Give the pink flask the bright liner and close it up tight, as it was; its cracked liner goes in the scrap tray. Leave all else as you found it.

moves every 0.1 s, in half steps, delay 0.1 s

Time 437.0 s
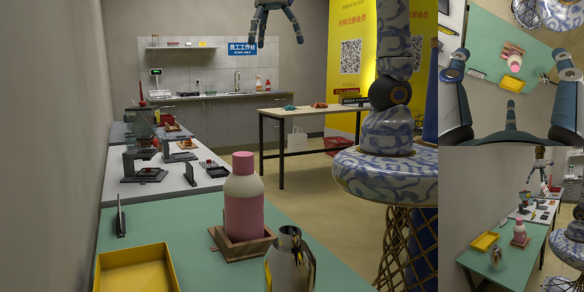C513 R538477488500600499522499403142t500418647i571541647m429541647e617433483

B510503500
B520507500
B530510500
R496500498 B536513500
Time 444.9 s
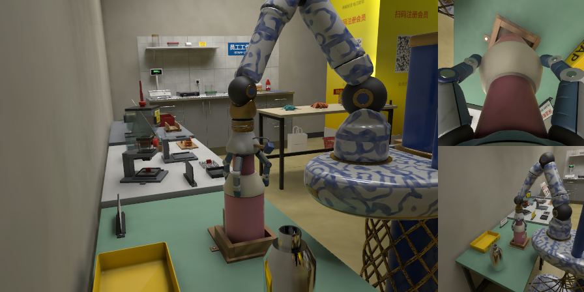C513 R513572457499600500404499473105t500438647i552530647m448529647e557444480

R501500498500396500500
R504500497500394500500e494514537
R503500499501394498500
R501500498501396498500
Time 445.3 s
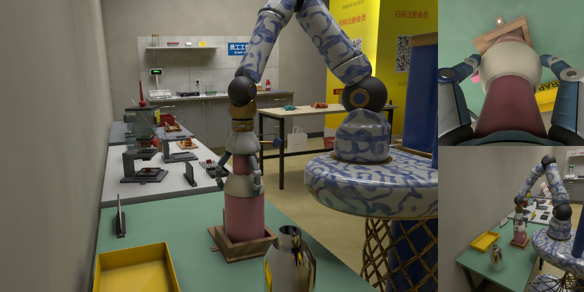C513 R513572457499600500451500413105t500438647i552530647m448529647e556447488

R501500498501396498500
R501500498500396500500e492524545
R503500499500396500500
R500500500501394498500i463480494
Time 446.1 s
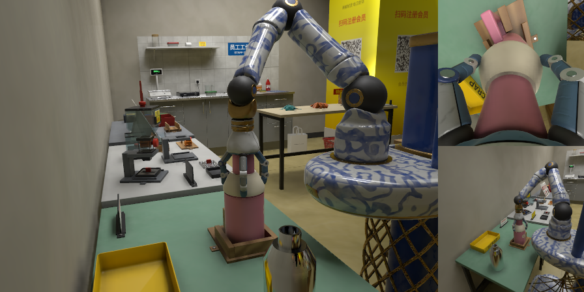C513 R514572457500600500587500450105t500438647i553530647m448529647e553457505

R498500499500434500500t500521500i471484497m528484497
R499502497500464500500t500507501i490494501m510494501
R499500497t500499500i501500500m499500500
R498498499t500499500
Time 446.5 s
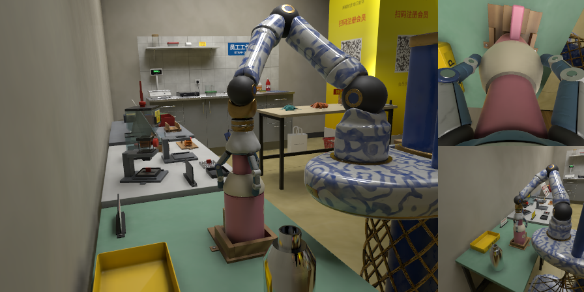C513 R514572457500600500599500489107t500437647i554530647m448530647e552461511

R498494499t500498500i501500500m498500500
Rt500498500i501500500m498500500
Rt500494499i503502500m495502500
Rt500493499i507505500m493504500
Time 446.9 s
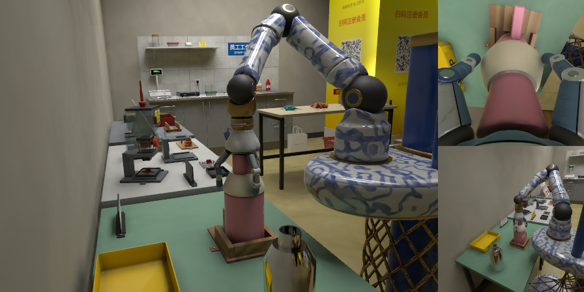C513 R513571457500600500599500489113t500435647i557532647m445531647e552461511

Rt500495500i506504500
Ri502502500m497503500
R502500501500504500500
R502500501500526500500t500501500
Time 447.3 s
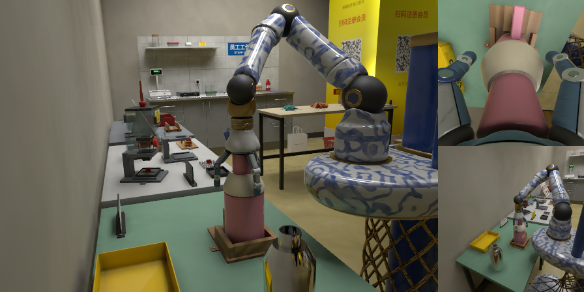C513 R513571457500600500599500488126t500428647i562535647m439535647e552461510

R500498500500552500500e504486484
R500498500502578501500
R500500500500596500500
R500500500500602500500
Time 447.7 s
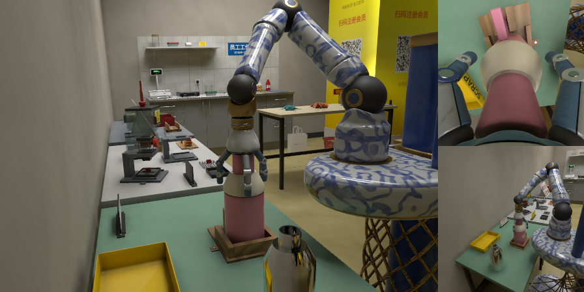C513 R513571457500600500585500447125t500429647i561535647m439535647e553458507

R500498500500604500500e506474463
R500498500500606500500
R500500500500606500500
R500500500500604500500
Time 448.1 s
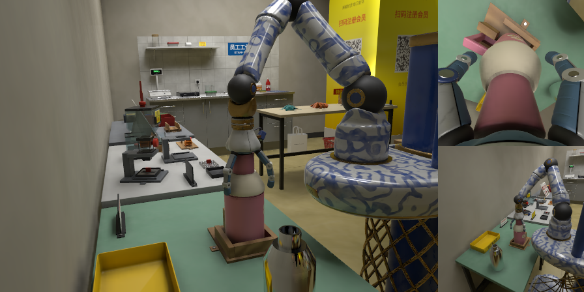C513 R513571457500600500522500403125t500429647i561536647m439535647e554451498

R500500500500604500500
R501498503500604500500e508486463
R499498502500604500500
R500500500500604500500
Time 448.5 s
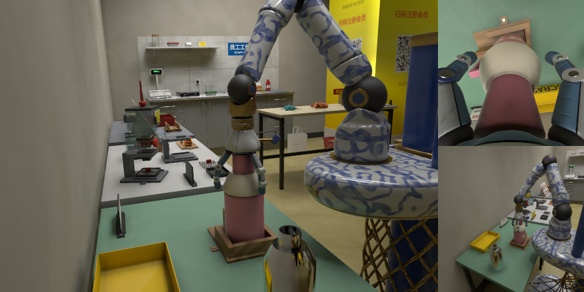C513 R513571457500600500448500415125t500429647i561536647m439535647e556447489

R500500500500606500500
R502500501500606500500
R500498500500604500500e503492472
R500498500500604500500
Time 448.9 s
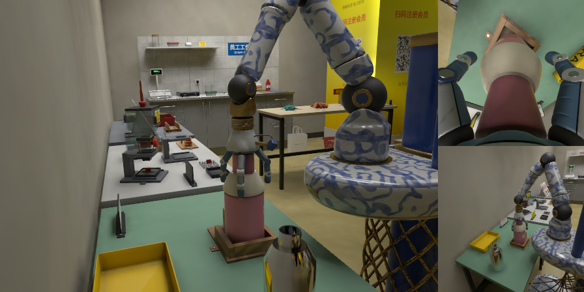C513 R514571457500600500403500477125t500429647i561536647m439535647e557444481

R500500500500604500500
R500500500500604500500
R499500502502604501500
R500502500502606501500e502498479
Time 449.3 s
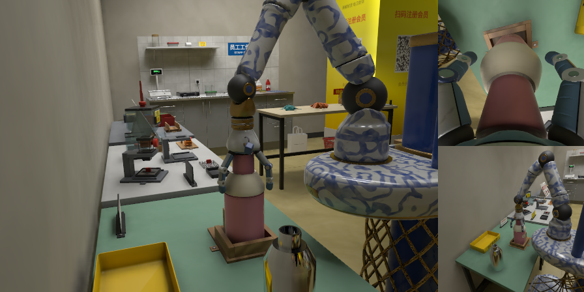C513 R513571457500600500414500552125t500429647i561536647m439535647e558443475

R500502500500602500500t500502500i498499500m502499500
R502502501500586500500t500508500i493496500m506496500
R500502500500568500500t500511500i490494500m510494500
R500502500500538500500t500510500i490494500m510494500
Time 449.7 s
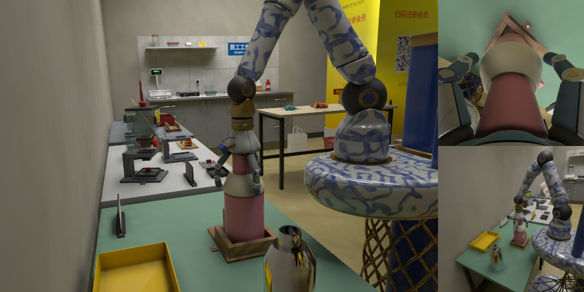C513 R513572457500600500467500594115t500435647i557533647m443533647e558442471

R500504500t500506500i491494500m504498500
Rt500500501i493496501m507496501
Rt500512501i478488499m522487499
Rt500524499i464480495m536479495
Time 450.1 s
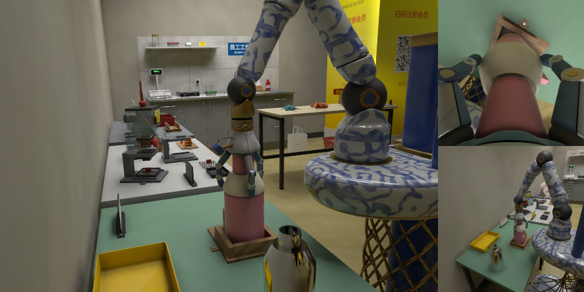C513 R513572457500600500478500598108t500438647i554530646m446531647e558442470

R500502500500496500500t500527498i461479493m539478493
R501502498500474500500
R503502499500446500500
R502502501500420500500i463479493m538478493
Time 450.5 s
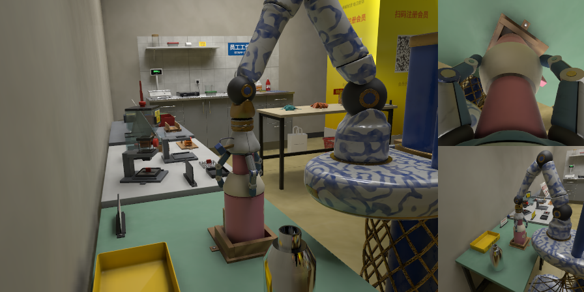C513 R513572457500600500466500594105t500439647i552530647m447531647e558443470

R503502499500402500500
R501502498500394500500
R501502498501392498500
R503502499501392498500e494508533
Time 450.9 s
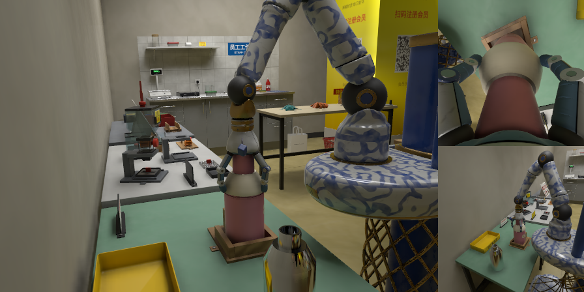C513 R513572457500600500413500550105t500439647i552530647m447530647e558443474

R503502499500392500500
R503502499500392500500
R501502498500392500500
R500502500500392500500
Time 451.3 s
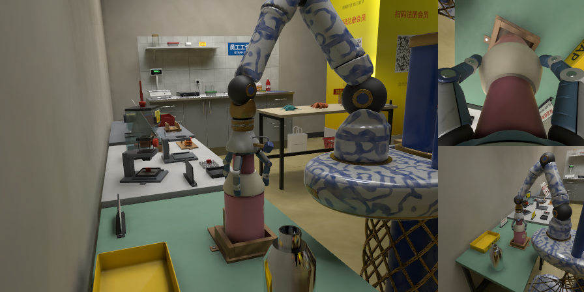C513 R513572457500600500403500474105t500439647i552530647m447530646e557444480

R500502500501392498500e490514540
R501502498501392498500
R500502500500392500500
R500502500500394500500
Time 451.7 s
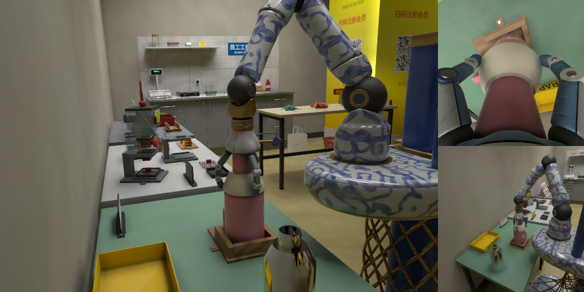C513 R513572457500600500450500413105t500438647i552529646m447530646e556447488

R500502500500392500500e489522546
R500502500500392500500
R498502499500392500500
R499502497500392500500
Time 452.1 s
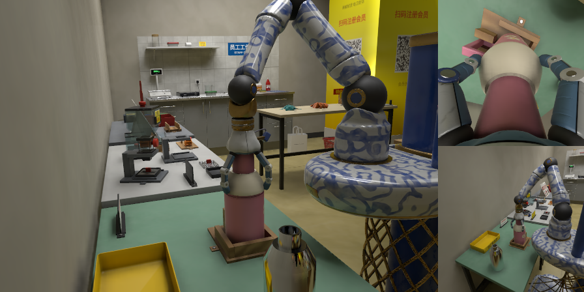C513 R514572457500600500525500403105t500438647i552529646m447530646e554451497

R498502499500392500500e490534545
R498502499500392500500
R499502497500396500500m537478494
R497502496500410500500
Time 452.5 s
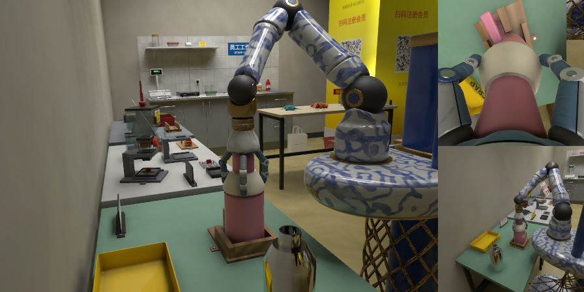C513 R514571457500600500586500449105t500438647i552528646m447530646e553457506

R497500496500430500500
R497492496500460500500
R497480496500484500500e509500509
R498458499e523488508
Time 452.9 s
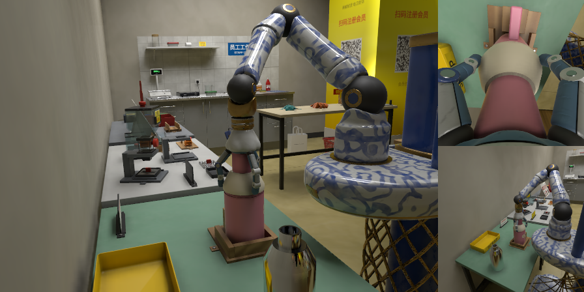C513 R514570457500600500599500488105t500438647i552528647m447529647e552461510

R499440502e535478507
R500430500e538476504
R498434499e535480502
R497450501e525486500
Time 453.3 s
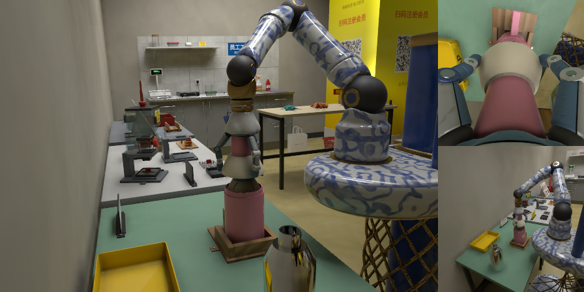C513 R514558457500600500599500489105t500438647i552528647m447529647e559457512

R500470500e513492500
R500484500e506498501
Re502500501
R500500500502500501500
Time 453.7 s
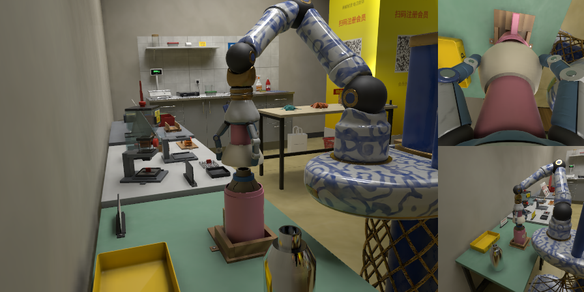C513 R513552457500600500599500489105t500438647i552528647m447529647e563455512

hold
hold
Ri463481494m537477494
hold
hold
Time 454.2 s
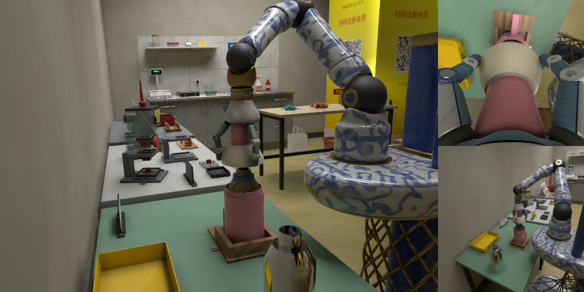C513 R514552457500600500599500489105t500438647i552529647m447529647e563455511

R488498510t500523500i468484496m533480496
R475496518t500520500i472485497m530482497
R463498528t500518500i475487498m528484498
R452500536t500517500i477488498m526486498
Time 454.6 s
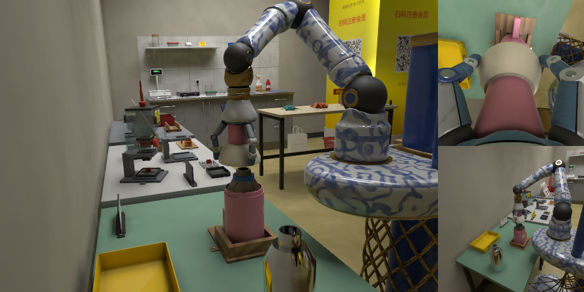C513 R510552459500600500599500489106t500437647i551529647m446528647e561456513

R435500547t499516501i478489499m525486499
R422500559t499515500i479489499m524487499
R415506564t499516500i480489499
R415518564t499516500i480490499m523488499
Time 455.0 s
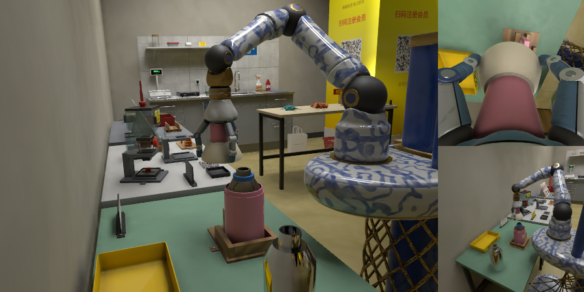C513 R498552469501600500599499489106t500437647i551529647m446528647e558461516

R422540559t499515500i481490499e457556518
R430562552
R442582542
R454594532t499515500m522488499
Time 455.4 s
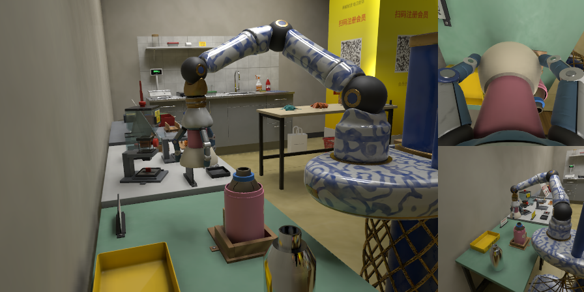C513 R481560481501600500599499489106t500437647i552528647m446529647e548473519

R460598529
R461600527e465570507
R465602524
R471604521
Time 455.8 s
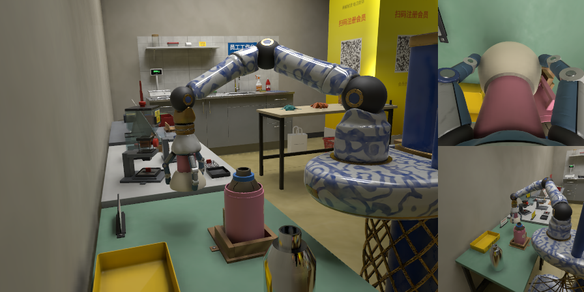C513 R472581488501600500599499488106t500437647i552528647m446529647e539487520

R479602514
R486600509
R492580503e487556500
R496558498e493542501
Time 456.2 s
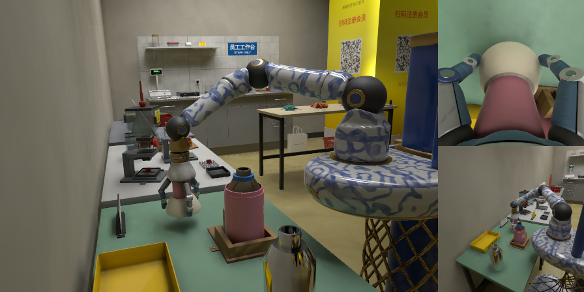C513 R467603492501600500599499488106t500437647i552528647m446529647e533502519

R500538500499500502500e496526500
R500524500t499511501i486492500m516491501
R500512500t500504500i495497500m505497500
Rt500499500i501500500m499500500
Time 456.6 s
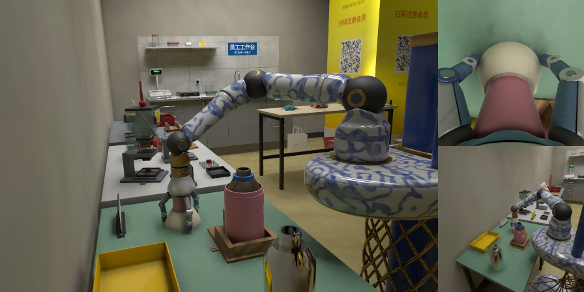C513 R467613492501600500599499488107t500437647i552528647m446529647e531509519

Rt500499500i501501500m499501500
Rt500498500i501501500m499501500
Rt500498500i502501500m498501500
Rt500496500i505503500m496503500
Rt500498500i504504500m497503500
R500496500i503503500m499502500
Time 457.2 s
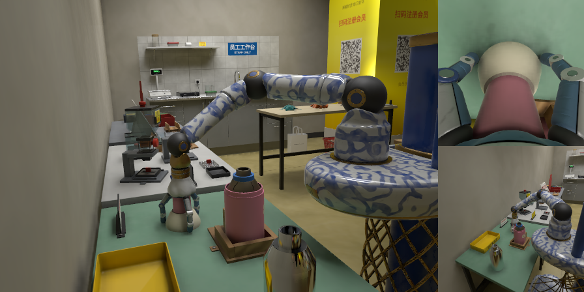C513 R467614492500600500599500488117t500432647i557531647m441532647e531509519

R500486500t500501500m501501500
R500472500t500506500i498499500m503500500
R500446500t500511500i492496500m507497500
R500420500t500512500i490495500m511495500
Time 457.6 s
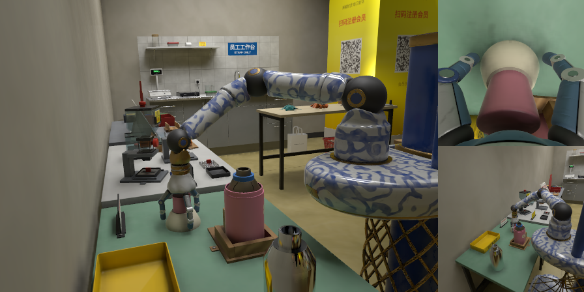C513 R467609492500600500599500488115t500435647i557532647m443533647e532507519

R502406501i490495500m510494500
R503400499t500504500i490494500m510494500e522444505
R507398495t500503500i490494500m510494500e525444504
R514400490t500505500i490494500m510494500e527442500
